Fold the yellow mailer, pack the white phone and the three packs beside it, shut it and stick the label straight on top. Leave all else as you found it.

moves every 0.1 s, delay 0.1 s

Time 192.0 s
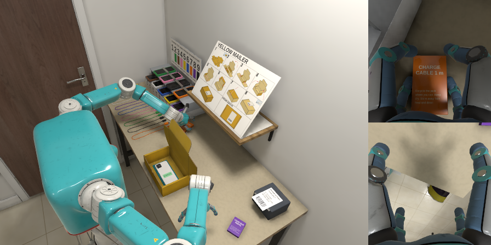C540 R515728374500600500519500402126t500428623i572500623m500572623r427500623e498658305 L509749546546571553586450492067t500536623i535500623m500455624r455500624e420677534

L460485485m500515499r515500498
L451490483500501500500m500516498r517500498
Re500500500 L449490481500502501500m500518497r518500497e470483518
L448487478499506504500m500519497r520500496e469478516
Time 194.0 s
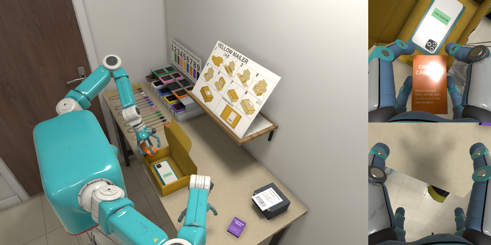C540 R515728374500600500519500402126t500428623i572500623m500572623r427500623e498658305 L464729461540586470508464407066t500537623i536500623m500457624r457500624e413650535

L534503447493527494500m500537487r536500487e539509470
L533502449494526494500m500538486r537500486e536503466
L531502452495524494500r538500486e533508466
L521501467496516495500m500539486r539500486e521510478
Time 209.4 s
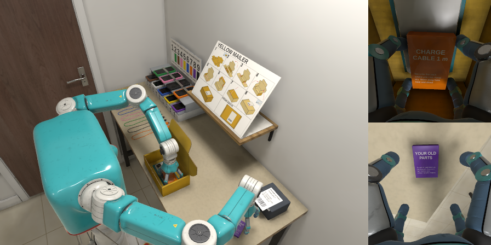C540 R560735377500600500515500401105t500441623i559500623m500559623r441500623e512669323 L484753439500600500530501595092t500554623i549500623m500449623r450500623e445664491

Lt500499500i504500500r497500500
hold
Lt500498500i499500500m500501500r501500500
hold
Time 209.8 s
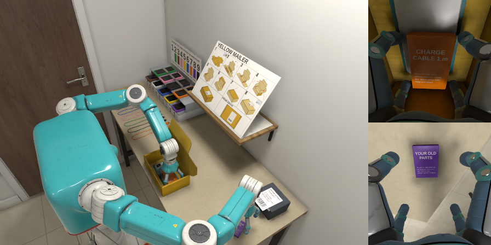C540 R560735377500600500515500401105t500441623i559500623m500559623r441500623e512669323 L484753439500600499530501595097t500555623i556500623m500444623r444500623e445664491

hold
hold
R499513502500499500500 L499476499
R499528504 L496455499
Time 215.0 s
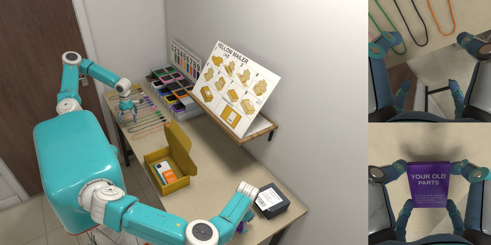C540 R559744379500600500517500401077t500453623i542500623m500545623r456500623e513672325 L420728532500600500578500437096t500555623i555500623m500445623r445500623e353649547

R500472500
hold
R500499499
hold
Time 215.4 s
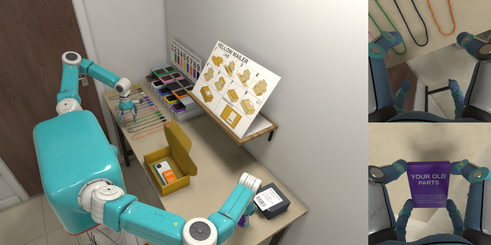C540 R559735379500600500517500401077t500453623i542500623m500545623r456500623e512669324 L420728532500600500578500437096t500555623i555500623m500445623r445500623e353649547

hold
hold
B496500498
B483500492
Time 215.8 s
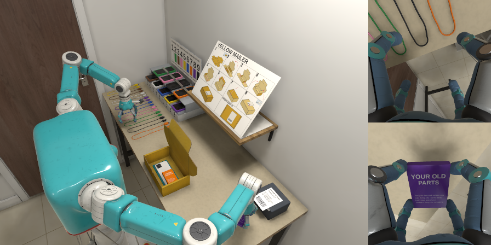C540 R559735379500600500517500401077t500453623i542500623m500545623r456500623e512669324 L420728532500600500578500437096t500555623i555500623m500445623r445500623e352649547

B469500484
B462500480
B464500479
B475499482
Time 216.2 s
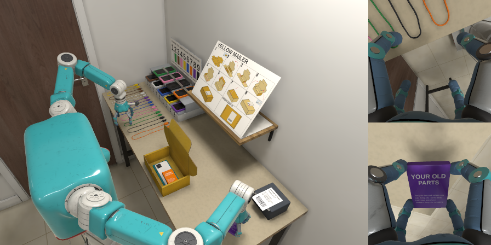C540 R545734367500600500514500401077t500453623i542500623m500545623r456500623e496669312 L411728524500600500575500434096t500555623i555500623m500445623r445500623e345649542

Rm499479497
Rm499479497 L503500502
Rm499480497
Rm499479497
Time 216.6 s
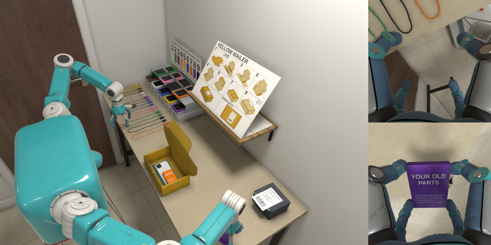C540 R542735361499600500511500401077t500453623i542500623m500545623r456500623e492669309 L412729522500600500574500432096t500555623i555500623m500445623r445500623e346649541

Rm499479496
Rm499479496
Rm498479496
Rm498479496
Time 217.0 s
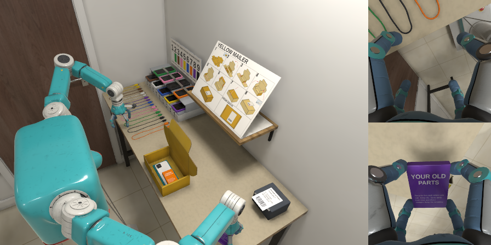C540 R542735360500600500511500401077t500453623i542500623m500545623r456500623e491669309 L412728522500600500574500432096t500555623i555500623m500445623r445500623e345649541

Rm498479496
Rm498479496
R493498508500497500500m498479496 B500500500
R478496527500491500500m498479496
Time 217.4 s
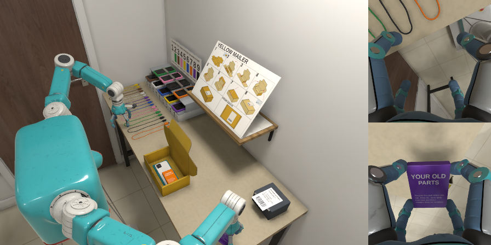C540 R541735361500600500512500401077t500453623i542500623m500545623r456500623e492669309 L412728522500600500574500432096t500555623i555500623m500445623r445500623e346649541

R465494544500485500500m498479496
R459494551500483500500m498479496
R458495549500483500500m498479496
R455496546500483500500m498479496
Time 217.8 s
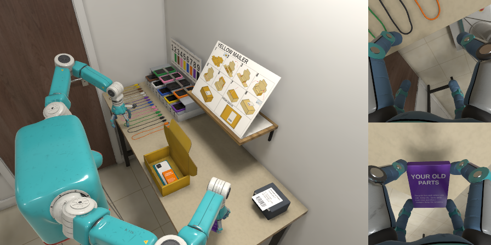C540 R527733379500600500532500405077t500453623i542500623m500545623r456500623e495670316 L412728522500600500574500432096t500555623i555500623m500445623r445500623e346649541

R453497543500483500500m498479496
R450498539500483500500m498479496e508501526
R449500538500482500500m498479496e508501529
R451501540501482501500m498479496e508504536
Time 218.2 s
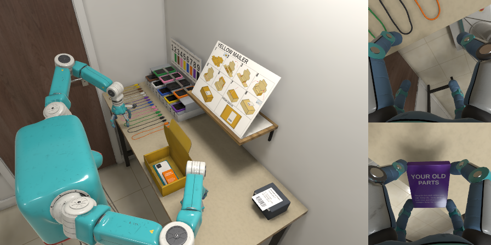C540 R507733397500600500556499417077t500453623i542500623m500545623r456500623e498670327 L412728522500600500574500432096t500555623i555500623m500445623r445500623e346649541

R457501544501483501500m498479496e507506544
R462501549500483500500m498479496
R466501553500483500500m498479496
R469501555500483500500m498479496
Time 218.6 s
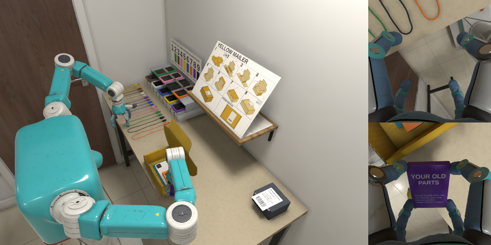C540 R489734417500600500575500434077t500453623i542500623m500545623r456500623e500673349 L412728522500600500574500432096t500555623i555500623m500445623r445500623e346649541

R471500557501483500500m498479496
R471500557501483500500m498479496
R470500557501483500500m497479496
R470500557501483500500m497479496
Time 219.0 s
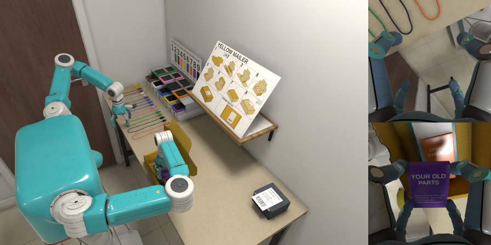C540 R476735441500600500589500455077t500453623i542500623m500545623r456500623e495675375 L412728522500600500574500432096t500555623i555500623m500445623r445500623e346649541

R475500547501486499500m497479496
R485499526500492499500m497479496
R496499506m497479496
R500499499501500500500m497479496
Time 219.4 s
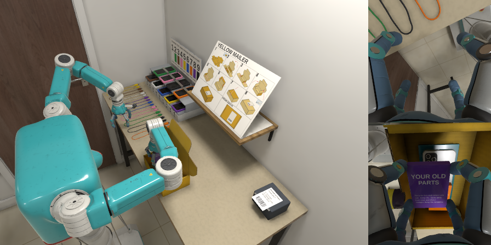C540 R468735457500600499596499471077t500453623i542500623m500545623r456500623e488675388 L412728522500600500574500432096t500555623i555500623m500445623r445500623e346649541

Rm497479496
R503503501m497479496
R513514506m497479496
R517525508m497479496
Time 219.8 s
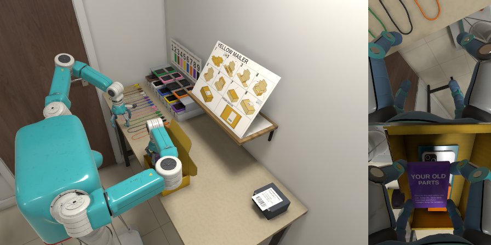C540 R469737458500600500596500471077t500453623i542500623m500545623r456500623e488677388 L412728522500600500574500432096t500555623i555500623m500445623r445500623e346649541

R511531505m497479496
R503531502m497479496
R500525500m497479496
R499517499m497479496
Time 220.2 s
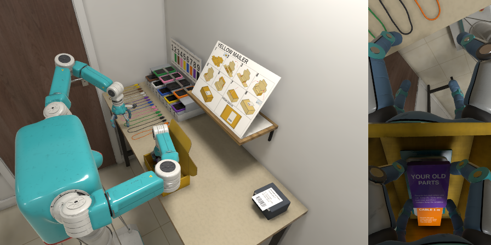C540 R474750460500600500596500471077t500453623i542500623m500545623r456500623e486684389 L412728522500600500574500432096t500555623i555500623m500445623r445500623e346649541

R500508499m497479496
Rm497479496
Rm497479496
Rm497480496
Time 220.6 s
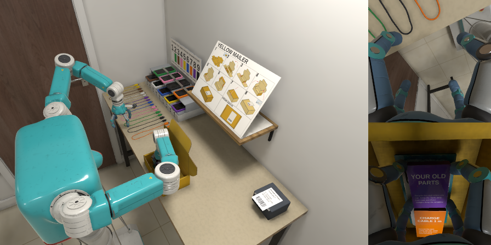C540 R474753460500600500596500471077t500453623i542500623m500545623r456500623e486686389 L412728522500600500574500432096t500555623i555500623m500445623r445500623e346649541

Rt500508499i488500498m498487498r513500498
Rt500501500i498500500m500498500r502500500
Rt500499500i501500500m500501500r499500500
Rt500498500i502500500m500502500r498500500
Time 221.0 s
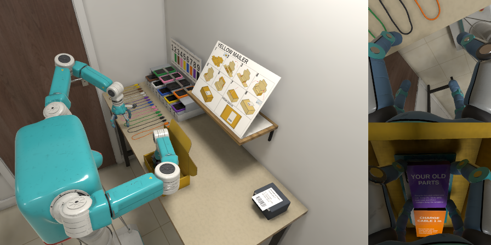C540 R474753460500600500596500471080t500452623i543500623m500546623r455500623e486686389 L412728522500600500574500432096t500555623i555500623m500445623r445500623e346649541

Rt500497500i503500500m500503500r497500500
Rt500494500i508500500m500506500r493500500
Rt500492500i511500500m500508500r491500500
Rt500496500i509500500m500506500
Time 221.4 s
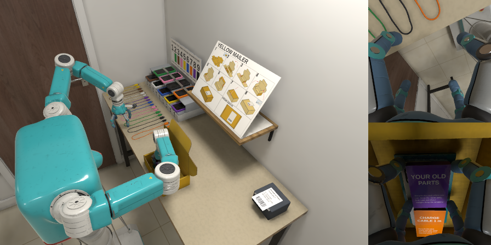C540 R474753460500600500596500471089t500447623i548500623m500550623r450500623e486686389 L412728522500600500574500432096t500555623i555500623m500445623r445500623e346649541

Rt500499500i504500500m500503500r497500500
Rt500502500
hold
hold
